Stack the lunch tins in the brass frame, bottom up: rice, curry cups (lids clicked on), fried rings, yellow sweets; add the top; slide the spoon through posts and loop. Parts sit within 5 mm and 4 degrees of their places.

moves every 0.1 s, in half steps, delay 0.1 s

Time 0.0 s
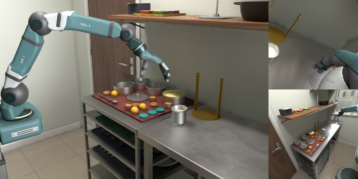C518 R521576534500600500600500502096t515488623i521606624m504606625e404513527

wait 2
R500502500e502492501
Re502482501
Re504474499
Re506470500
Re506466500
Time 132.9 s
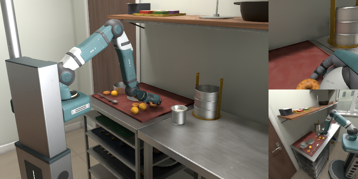C518 R528644634511571570599500484032t515513624i515576625m506544566e473524586

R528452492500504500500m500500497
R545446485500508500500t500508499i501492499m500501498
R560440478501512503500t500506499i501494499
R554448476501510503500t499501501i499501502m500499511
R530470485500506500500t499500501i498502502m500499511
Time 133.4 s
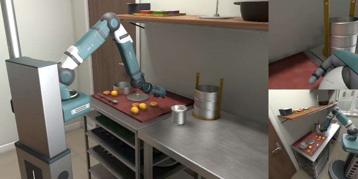C518 R540630630516570569597501477010t516528623i516562624m506544565e470516578

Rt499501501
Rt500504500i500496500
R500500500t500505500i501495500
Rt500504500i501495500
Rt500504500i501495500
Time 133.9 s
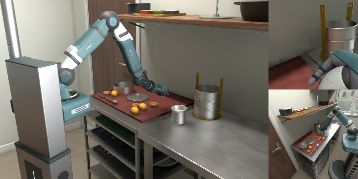C518 R541629629516570569597501476006t515531624i516560625m506544574e469515578

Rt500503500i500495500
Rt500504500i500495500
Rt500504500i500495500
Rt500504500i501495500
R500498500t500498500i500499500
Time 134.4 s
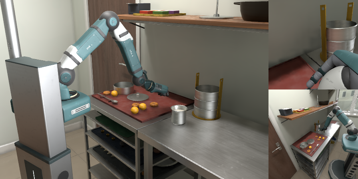C518 R541629629516570569597501476000t515537624i516554626m506544574e469515578

R500484500t500485500i499519499
R500466500t500472500i499531500
R491460503500498500500t500474500i499528499
R481468506i500519499
R471488512500494500500
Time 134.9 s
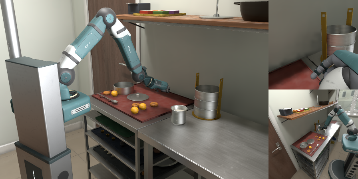C518 R539622630516570569597501477038t515510624i515582626m506544574e465510576

R462508515500492500500
R459532516498492499500
R462552515498492499500
R470554513500494500500
R479544512500496500500
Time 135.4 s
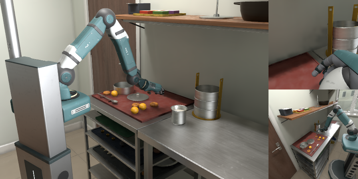C518 R529631633512571569599500483042t515507624i516586626m506544574e466514580

R487526506
hold
hold
hold
R500524500
R500548500
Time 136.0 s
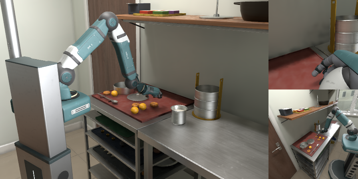C518 R528634634511571570599500484042t515507624i516586626m506544574e469518583

R500554500
R500546500
R500526500
R500510500
hold
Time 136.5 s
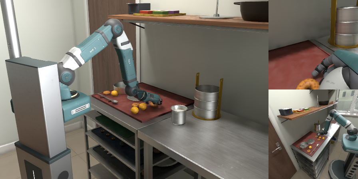C518 R528645634511571570599500484042t515507624i516586626m506544574e473525586

hold
Rt500506500i500495500
hold
hold
Rt500504500i500495500
Rt500503500i500495500
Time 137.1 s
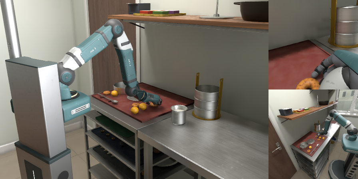C518 R528645634511571570599500484035t515512624i516581626m506544574e473525586

Rt500503500i500495500
Rt500501500i500498500
Rt500505499i500495499m500500498
Rt500510499i500491499m500500497
Rm500500497
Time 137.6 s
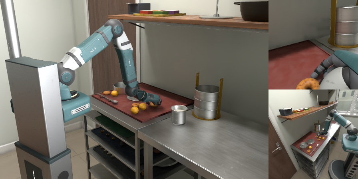C518 R528645634511571570599500484032t515513624i515578625m506544573e473525586

Rt500512499i501489499m500500497
Rm500500497
Rm500500497
Rm500500497
hold
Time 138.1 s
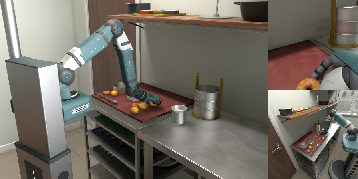C518 R528645634511571570599500484031t515514624i515577626m506544568e473525586

R500498500m500500497
R503484497
R510468495m500500497
R524456485500506500500
R540450475502510501500
R555442467502512501500m500501498
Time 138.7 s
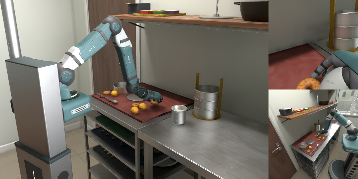C518 R531638632513571569598500481031t515515624i515577626m506544564e471519581

R566436460499514502500
R571434458499514502500
R573434457501516503500
R574436455501516503500
R576438455501514503500
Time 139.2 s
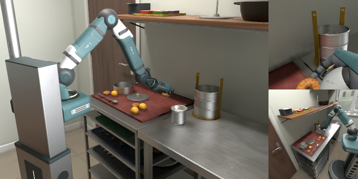C518 R549621622520571568595503469031t515515624i515577626m506545562e468511571

R578440456499514502500
R579442458502514501500
R583448460502514501500
R588454463501512503500
R594464470501512503500
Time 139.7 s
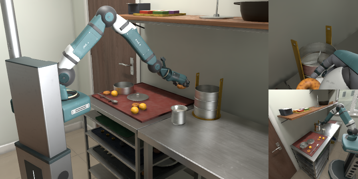C518 R573605610528570566590506456031t515515624i515577626m506545562e469510565

R598474477501510503500
R600488489501508503500
R601500499501506503500
R596508508502506501500
R586512513502504501500
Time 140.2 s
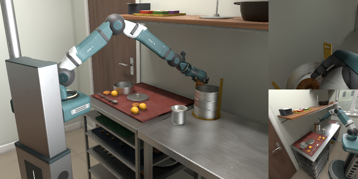C518 R597602608530571564586509451031t515515624i515577626m506545562e482524566

R568512512502502501500
R546510509
R524506504503502499500
hold
hold
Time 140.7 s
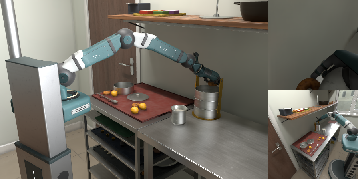C518 R610604611530570565585510449031t515515624i515577626m506545562e489536567

hold
R500522500
R502546501
R502560501
R500562500
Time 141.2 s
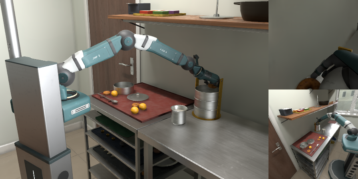C518 R611610611531570565585510449031t515515624i515577626m506545562e491540568

R498548499
R500530500
R500514500
R500504500
R499502497499500502500
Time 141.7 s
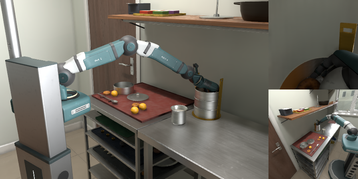C518 R611619611531569565585510449031t515514624i515577626m506545562e492544568

hold
R500500500
Rt501509499i501492499
Rt500503500i500497500
Rt500499500i500501500
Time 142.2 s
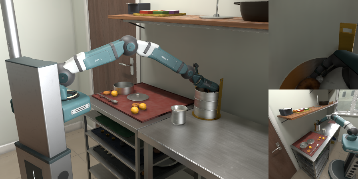C518 R610619611530570565585511449032t515514624i516577626m506545562e492544568

Rt500497500i500503500
Rt500496500i500504500
R500498500t500497500
Rt500499500m500499504
Rm500499506
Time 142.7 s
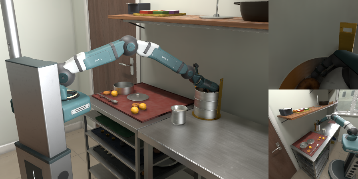C518 R610619611530570565585511449038t515510624i516582626m506545563e492543568

Rm500500507
Rt500501500m500500506
Rm500500506
hold
R500498500
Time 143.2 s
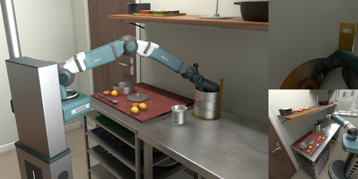C518 R610619611530570565585511449037t515511624i516582626m506544573e492543568

R500488500m500500501
R500476500
R500464500
R500458500
R500456500
